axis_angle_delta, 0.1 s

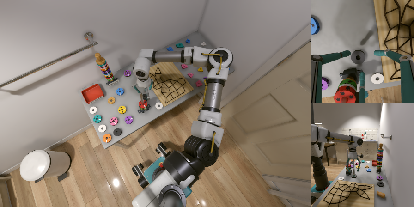R 527 -265 819, 0 0 -100, -77 -64 0, 74, tips 0 -43 199, 38 22 199, -37 22 199. Camera 162 -45 1722, 27 -23 -93, -64 -77 0

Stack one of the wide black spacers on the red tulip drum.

position: 0.0 0.0 -1.0; gripper: 7.4; thumb: 0.0 0.0 0.0; index: -0.1 0.0 0.0; middle: 0.0 0.0 0.0
